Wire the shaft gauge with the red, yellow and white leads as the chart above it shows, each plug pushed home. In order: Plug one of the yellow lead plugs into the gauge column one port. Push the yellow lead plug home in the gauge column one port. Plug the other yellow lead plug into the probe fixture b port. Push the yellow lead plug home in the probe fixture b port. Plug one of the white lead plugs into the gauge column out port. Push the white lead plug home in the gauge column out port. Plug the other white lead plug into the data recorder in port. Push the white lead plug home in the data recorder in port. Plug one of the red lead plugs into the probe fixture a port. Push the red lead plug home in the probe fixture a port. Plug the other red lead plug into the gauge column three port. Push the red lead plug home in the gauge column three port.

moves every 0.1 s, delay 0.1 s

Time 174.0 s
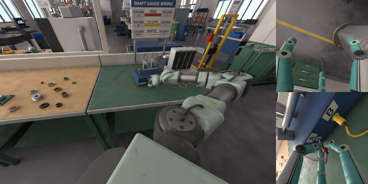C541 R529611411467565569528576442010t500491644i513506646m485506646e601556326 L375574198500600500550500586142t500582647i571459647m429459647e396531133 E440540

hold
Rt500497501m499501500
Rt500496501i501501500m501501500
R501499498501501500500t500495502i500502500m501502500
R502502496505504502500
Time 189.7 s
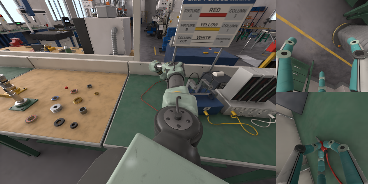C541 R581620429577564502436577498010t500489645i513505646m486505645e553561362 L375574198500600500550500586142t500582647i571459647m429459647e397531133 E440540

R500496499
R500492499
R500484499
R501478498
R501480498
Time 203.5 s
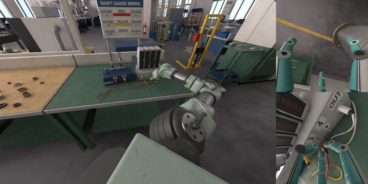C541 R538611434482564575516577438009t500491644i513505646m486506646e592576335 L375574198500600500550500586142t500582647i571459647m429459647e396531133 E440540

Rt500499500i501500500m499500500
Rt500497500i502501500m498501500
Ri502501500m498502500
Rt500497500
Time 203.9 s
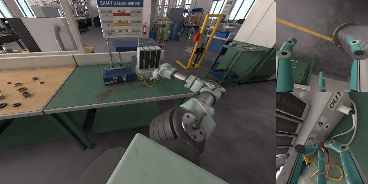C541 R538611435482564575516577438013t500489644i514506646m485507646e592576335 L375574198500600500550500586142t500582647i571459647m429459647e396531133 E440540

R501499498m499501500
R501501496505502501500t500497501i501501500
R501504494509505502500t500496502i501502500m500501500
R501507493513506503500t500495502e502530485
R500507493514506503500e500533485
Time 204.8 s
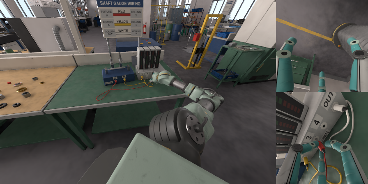C541 R538614433486551585509586450021t500482646i516508646m484509647e592586330 L375574198500600500550500586142t500582647i571459647m429459647e396531133 E440540

R500498499i495498500m505497500
Rt500506498i494497497m506497497
Rt500513495i487492493m513492492
Rt500516493i484491490m517491489
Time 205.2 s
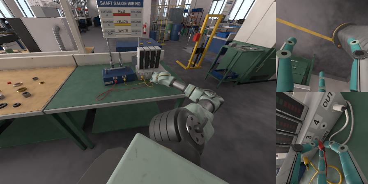C541 R538614433486550585508586450016t500481647i512507647m487507647e592586329 L375574198500600500550500586142t500582647i571459647m429459647e396531133 E440540

Rt500516492i482490488m518490488
R501498499
hold
R501498500t500515493
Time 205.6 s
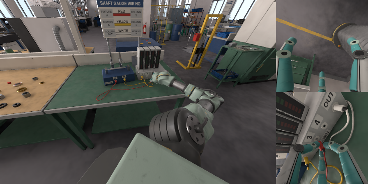C541 R538613433486550585508587451011t500484646i510506646m489507646e592586329 L375574198500600500550500586142t500582647i571459647m429459647e396531133 E440540

hold
R500498502
R499498507
R498499512
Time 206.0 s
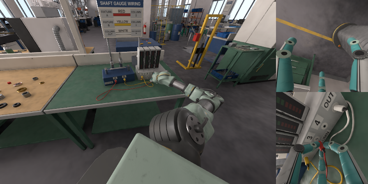C541 R538613433486550585508586451011t500485646i510507646m489507646e592586330 L375574198500600500550500586142t500582647i571459647m429459647e396531133 E440540

R498499517t500516491i481488486m520488486
R497500519t500518490i479487484m522486484
R497500518t500520489i476485482m525485481
R497501517m524484482
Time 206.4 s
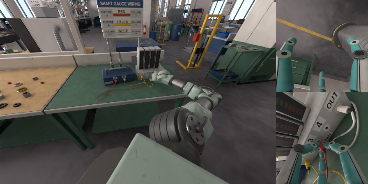C541 R537613437486550585508586450011t500486645i510508645m489508646e591584333 L375574198500600500550500586142t500582647i571459647m429459647e396531134 E440540

R498501514e492497510
R499501510e494499507
R500502504e497503502
R501501499t500517490i477484483
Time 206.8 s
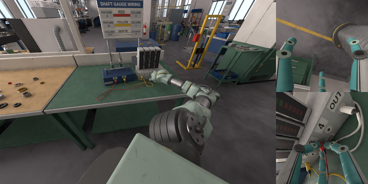C541 R537613440486550585508586450010t500488645i510509645m489509646e589583336 L375574198500600500550500586142t500582647i571459647m429459647e396531134 E440540

R502501496t500511494i484488489m517487488
R502500496t500501499i497496497m504495496
R502499496t500493502i507502501m494502501
R501497497t500493502i508504502m492503501
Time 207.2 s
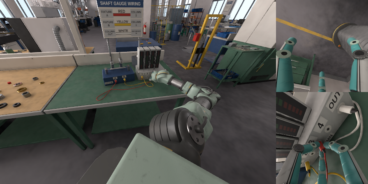C541 R537613438486550585508587451012t500485645i511507645m488508646e590584333 L375574198500600500550500586142t500582647i571459647m429459647e396531133 E440540

R501493497t500493501i509504501m492504501
R501488497i505502501m495502501
R501481494t500499500i501501500m499501500
R502477490e505494497
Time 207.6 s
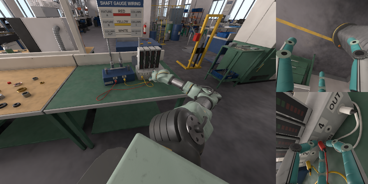C541 R537612437486550585508586450028t500478646i519511647m481511647e590584333 L375574198500600500550500586142t500582647i571459647m429459647e396531133 E440540

R503472483496500499500i499500500e507491496
R504471476492500499500t500501500e509487495
R506473469488500498500e510484495
R506478465487500498500e510484494
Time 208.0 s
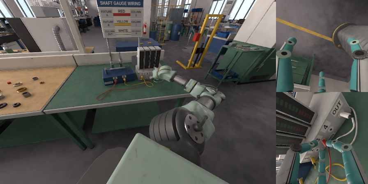C541 R538605433486554583509584447027t500479647i518511647m481511647e592581332 L375574198500600500550500586142t500582647i571459647m429459647e396531133 E440540

R505484470489500498500
R504489477491499498500
hold
hold
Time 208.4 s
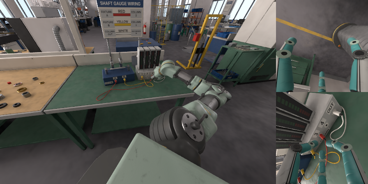C541 R539601425487563577510578438027t500479647i518511647m481511647e595577330 L375574198500600500550500586142t500582647i571459647m429459647e396531133 E440540

R501498497
hold
hold
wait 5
R501490496t500492500i507504500m493504500
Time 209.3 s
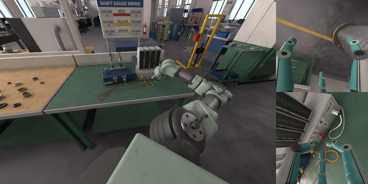C541 R540600423487565575511576436027t500479647i518511647m481511647e596576330 L375574198500600500550500586142t500582647i571459647m429459647e396531133 E440540

R502479492500501500500t500483500i515508500m486508500
R503465484t500476500i521512500m479512500e503493499
R504455478t500481500i518510500m483510500e504491498
R505449472e505491496
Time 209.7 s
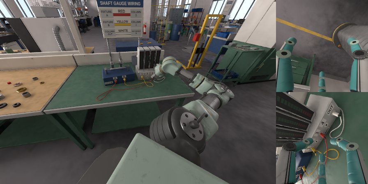C541 R540596421487565575511576436054t500464647i530517647m470517647e596575329 L375574198500600500550500586142t500582647i571459647m429459647e396531133 E440540

R505448469e507487495
R506453468i502501500e506487495
R505460470
R505468474
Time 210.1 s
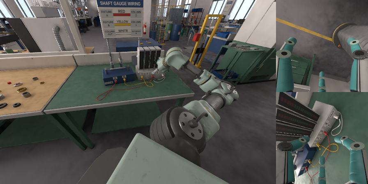C541 R541580412488565575511576436078t500453647i541523647m460524647e598572328 L375574198500600500550500586142t500582647i571459647m429459647e396531133 E440540

R504476479
R503485486
hold
hold
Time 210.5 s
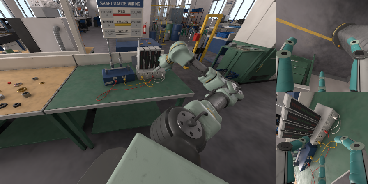C541 R542574406488565575511576436078t500453647i541524647m460524647e600569326 L375574198500600500550500586142t500582647i571459647m429459647e396531133 E440540

hold
hold
hold
R501498499
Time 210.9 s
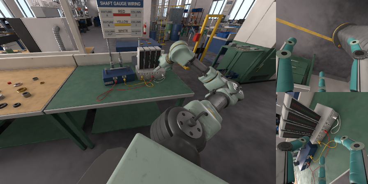C541 R542573406488565575511576436078t500453647i541524647m460524647e600569326 L375574198500600500550500586142t500582647i571459647m429459647e396531133 E440540

hold
hold
hold
hold
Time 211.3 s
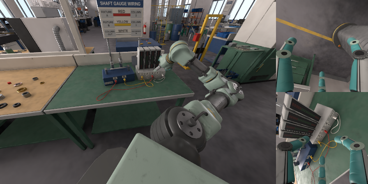C541 R542573406488565575511576436078t500453647i541524647m460524647e600569326 L375574198500600500550500586142t500582647i571459647m429459647e396531133 E440540

done
